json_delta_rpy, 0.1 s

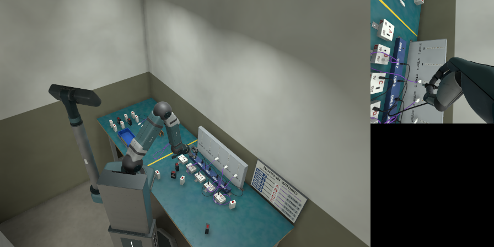R 400 -337 253, -1 -64 -77, 100 -6 3, 1, tips 18 33 108, 19 53 110, 7 45 62. Base. Camera -863 -421 1617, 76 10 -65, 15 -99 1

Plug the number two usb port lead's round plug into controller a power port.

{"arm": {"grip": 0.00}, "base": {"forward": 11.9, "left": 0.3, "turn_left": 2.9}}
